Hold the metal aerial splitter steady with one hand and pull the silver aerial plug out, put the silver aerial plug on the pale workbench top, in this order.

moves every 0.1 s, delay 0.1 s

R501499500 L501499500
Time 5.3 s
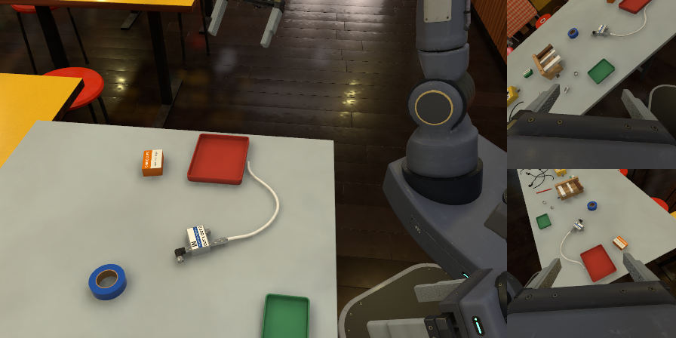C543 R491611461466568435413503548110e578552465 L542628322434567533569537562110e647552323

R500502496500499500500 L499500505501498500500
R497506491500497500497 L495502511502495500494
R493511483500493501500 L488505521503492500500
R489517475500490501490 L482507531504488500480
R486521469500489500500 L478509538506484500500
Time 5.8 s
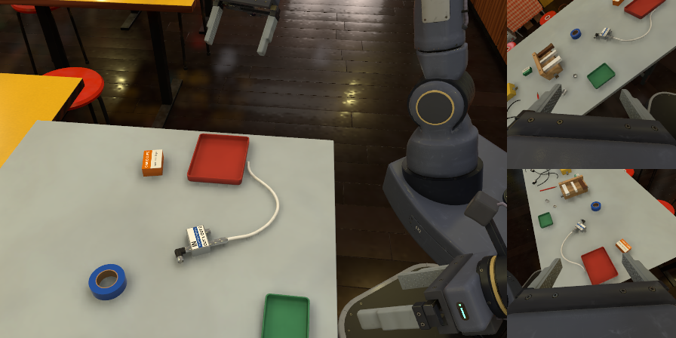C543 R488614456471568433409502542101e576552466 L538630328431566529563535570097e646552324

R486522468500489500493 L477510538506483500486
R488521469500488501500 L478510537506484500500
R488520470500489501500 L479510536506485500500
R489521470500489501494 L480510536506485500486
R489522469499489501500 L479510537506485500500
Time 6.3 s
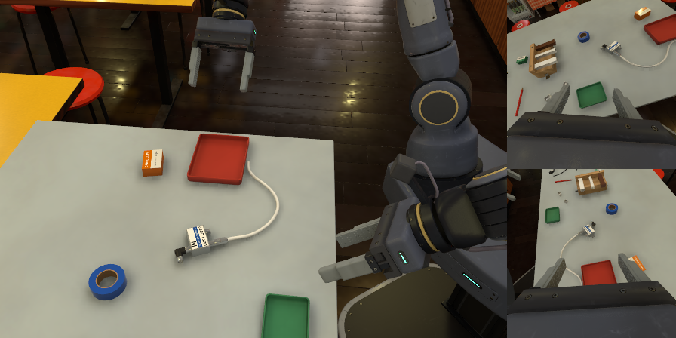C543 R481627439486568428402502521087e563558470 L525636349425565514539525589069e632550330

R488523468499488501493 L477511538506484501486
R489523469500489501500 L476512536505484501500
R489524468500488501493 L476514536506484500487
R490524468500488500500 L476516536506483500500
R493520474500491500500 L481513529505486500500
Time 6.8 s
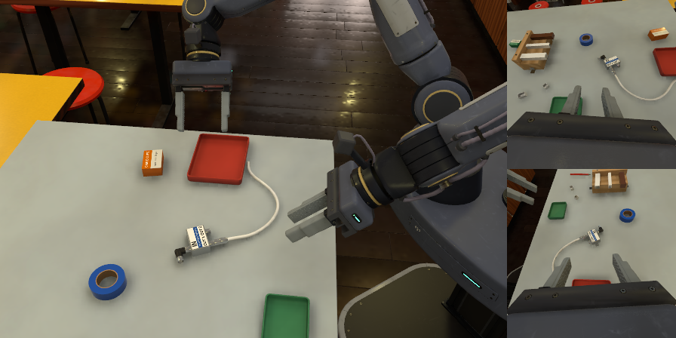C543 R474640421502567426400501499073e546567471 L512643368423564498510515598036e616551362

R498509487500496501500 L492504515
hold
hold
hold
hold
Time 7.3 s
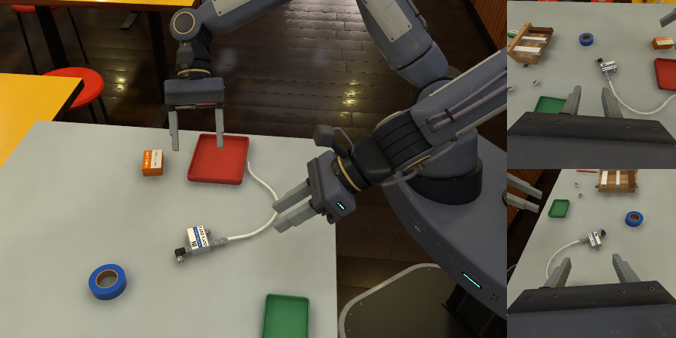C543 R472644416506567426400501493073e539572469 L508646374424564493501512599036e613558383

Le498498492
Le495496485
R501501498500499500493 L500500500500499500486e493495478
R498510488500495500500 L490507511502494500500e482503485
R495520476500491500500 L479515524505488500500e471514501
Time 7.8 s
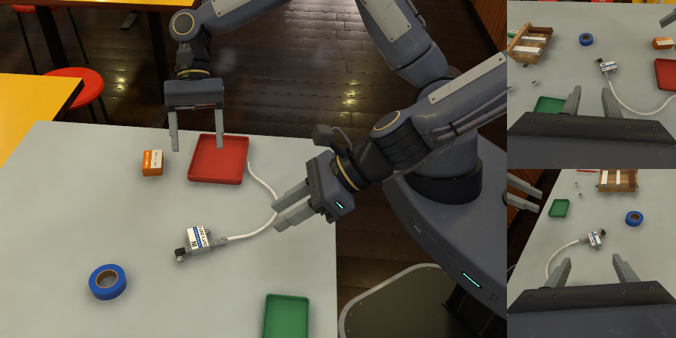C543 R472645416507567426400501491073e539572469 L507646375423564492499511599035e611556377

R494527471500489501500 L474522529506484500500e465523513
R496528471500488501500 L474524525506484500500e466527518
R499525474500490501500 L477524518506486500500e469527517
R501520480500493501500 L482522510504489500500e475524512
R503514487500496501500 L488516504502494501500
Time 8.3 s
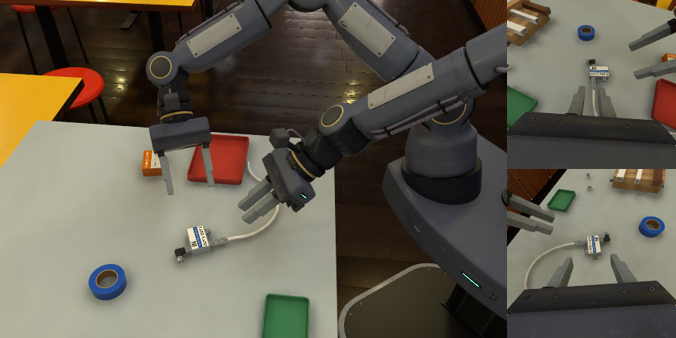C543 R469659401521567429404500472066e526584463 L493659387428566479473501596022e594568382

R502509492 L493510501
R502504496 L497504499
R502500499500500500500
hold
hold
hold
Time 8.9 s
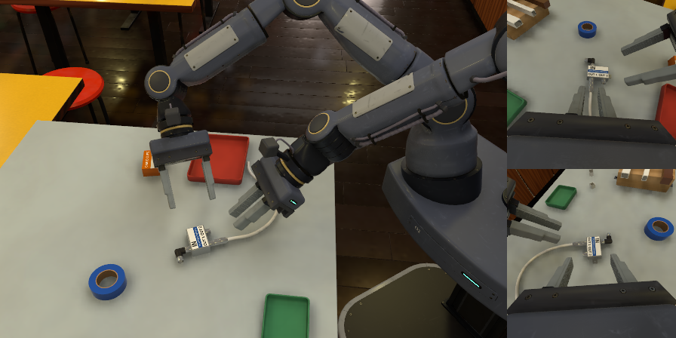C543 R470663398522567429405500470066e523587461 L490663388428566477470500595022e590573385

hold
L501498500
R502498499 L502498500
hold
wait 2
R503505495 L499502499
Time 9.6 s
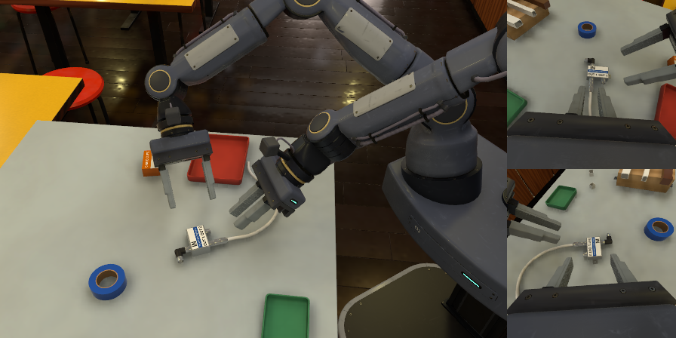C543 R470663398522567429405500470066e523587461 L490663388428566477470500595022e590573385

R504512491 L496506498
R505518488 L494510496
R505520487 L493511496
R505517488 L492512496
R504513490 L492512497501500500500
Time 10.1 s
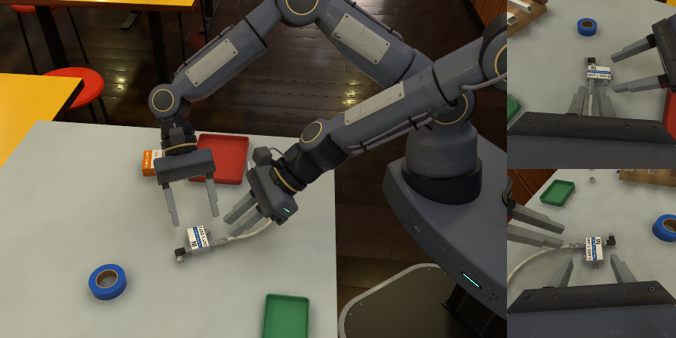C543 R472671393523567429405500470066e521590459 L487667386428566477470500595022e587576385

R503508493 L493512497
R502505496501500500460 L494510497
R502502498501500500460 L495508497
R502500499500500500460 L496506498500500500500
L498505499
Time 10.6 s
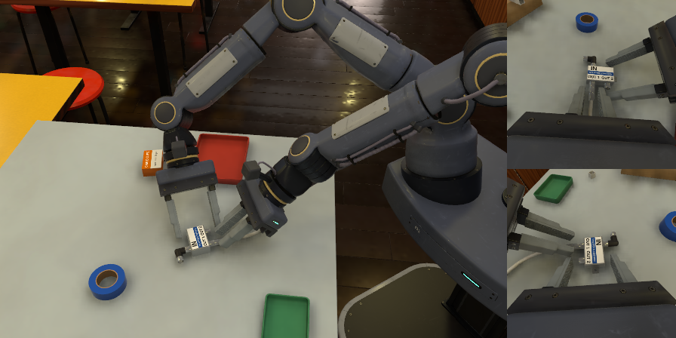C543 R472675390523568430405500470066e519592458 L483673385429566478470499595022e582581386

L499502499
R501499500500500500460 L500500499
R501499500500500500490
R501499500500500501490
R501499499500500501490
R501499499500500500500
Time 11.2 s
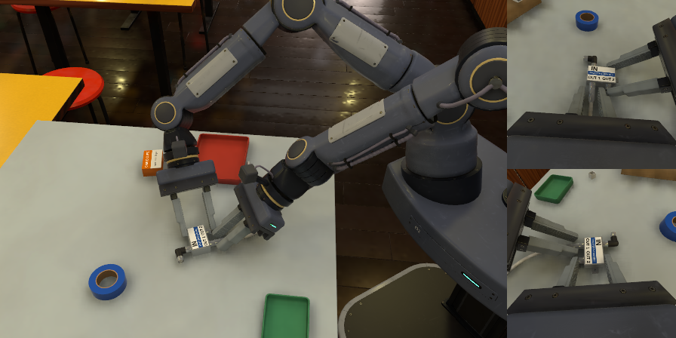C543 R473675390523567430405500470044e519592458 L482675385429566478470500595022e581583385

hold
R501499500
hold
hold
L501499500500500500478
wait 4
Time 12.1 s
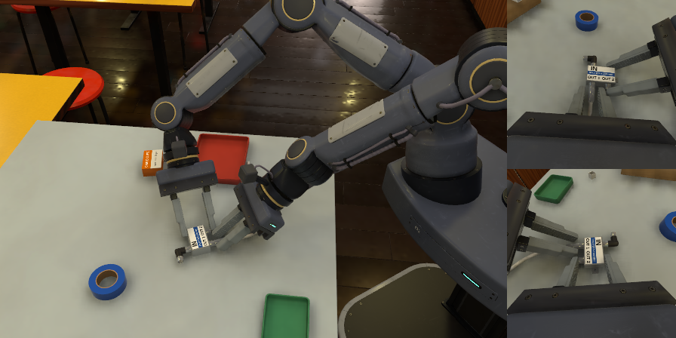C543 R473675390523567430405500470044e519592458 L482675385429567478470500595022e581583385

hold
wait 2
L503499500
L505499500
R499499499 L507499501
L510499502
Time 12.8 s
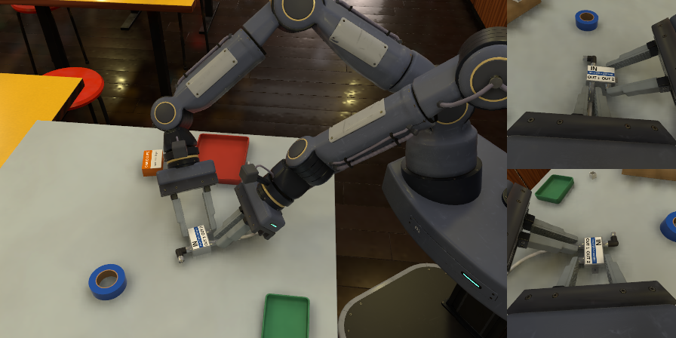C543 R473675390523567430405501469044e519592458 L482675385429566478470500595010e581583386

L514499504
L518500506
L519500506
L514498503e510497510
L509499501
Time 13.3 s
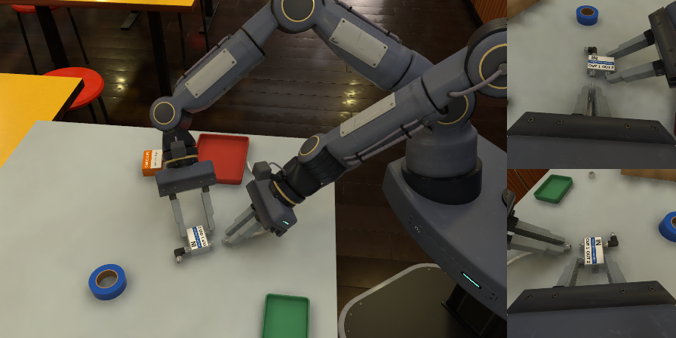C543 R472675390523567430405500470044e519592457 L488675387429566478470500595010e585581390

hold
hold
L501499500
hold
L504500501
L509500502
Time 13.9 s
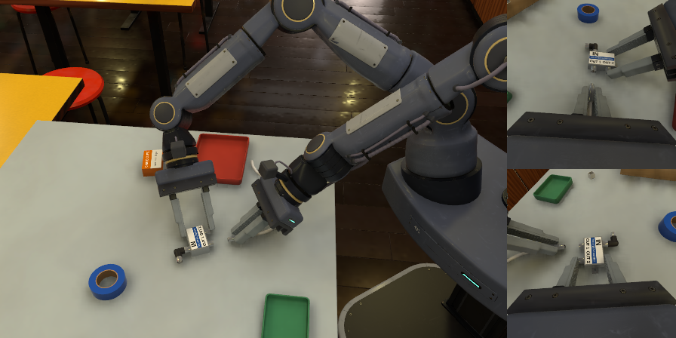C543 R472675390523567430405500470044e519592457 L490675387429567478470500595010e587580392

L511501503
L511502503
L508502502
hold
L502501500
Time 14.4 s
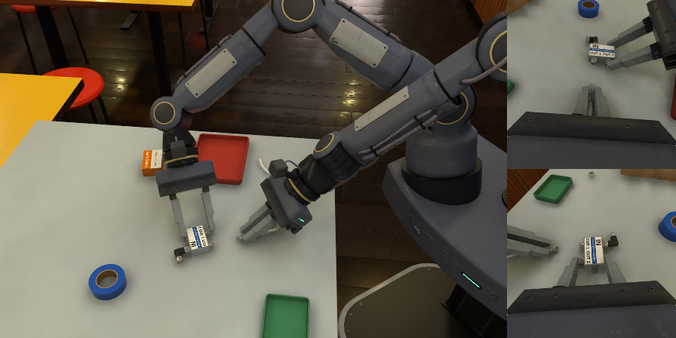C543 R472675390523567430405500470044e519592457 L494676389429566478470500595010e590580396

L501500500
hold
hold
R500499500500500500522 L501500500500500500520
hold
R501499499
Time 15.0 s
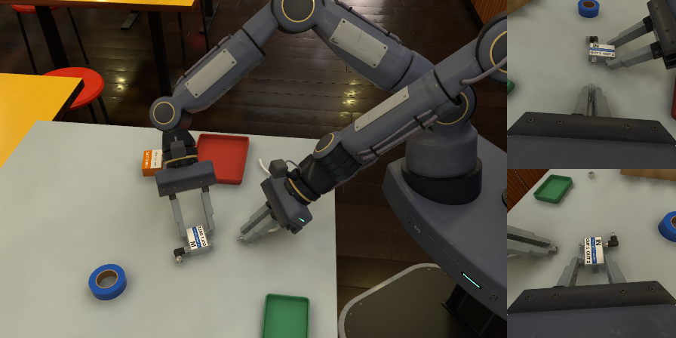C543 R472675390523567430405500470046e519592457 L494676389429566477470500595011e590580396

hold
hold
hold
R501494502 L503495500
R500485504 L506486501
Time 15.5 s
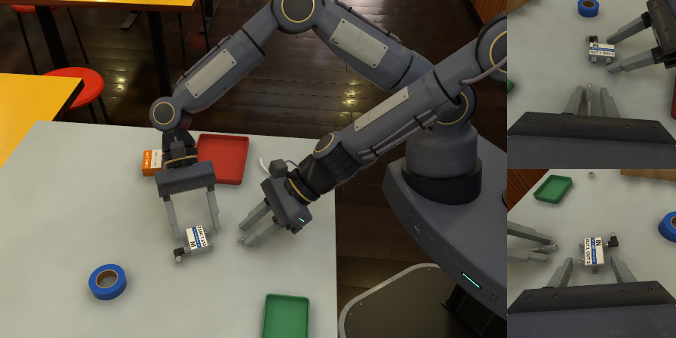C543 R472675390523567430405500470066e519592457 L495676389429567477470500595030e590580396

R498472509500500501505e507490507 L511473503500500501505
R496460515 L516460504
R495454520500500500512 L521454506500500500512
R495454520 L522454506
R496463517 L519463505500500500504
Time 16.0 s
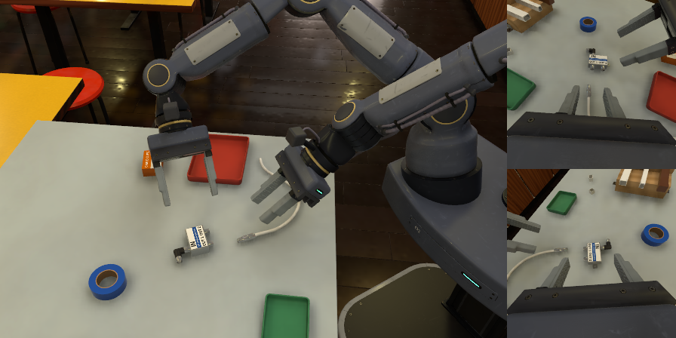C543 R470656398522567430405500470078e524585460 L502657391428566478470500595042e598568388

R497474513 L514474503
R498486508 L508486502
R500494503 L504494501
R501498500500500500503
hold
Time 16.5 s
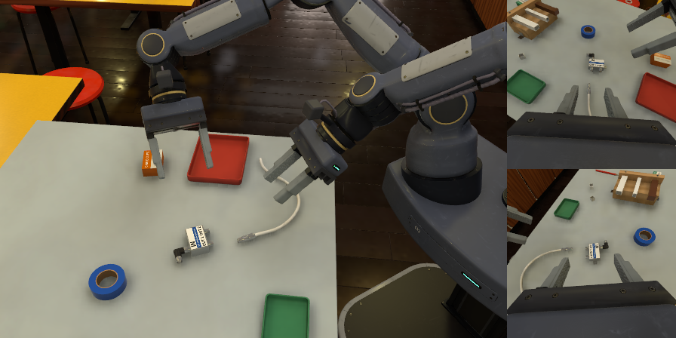C543 R468647403523567430405500470078e527582462 L507648393428566478470500595045e605560381

hold
hold
hold
hold
hold
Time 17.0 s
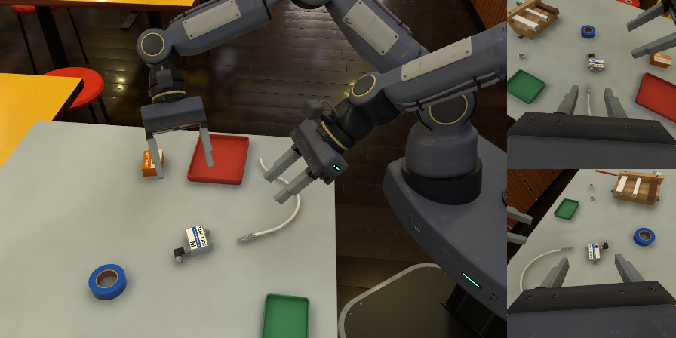C543 R468647403522567429405500470081e527582462 L507648393428566478470500595045e605560381

hold
hold
hold
hold
hold
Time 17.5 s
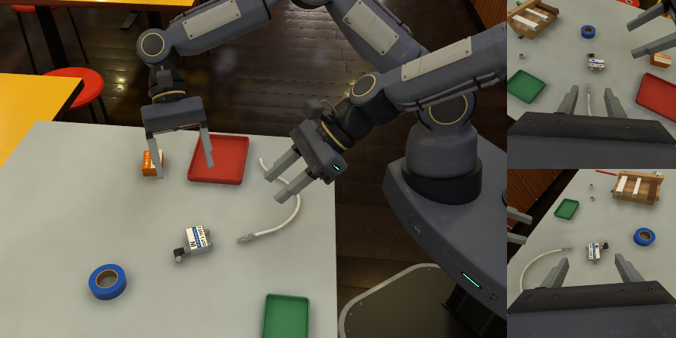C543 R468647403523567429405500470081e527582462 L507648393428566478470500595045e605560381

done
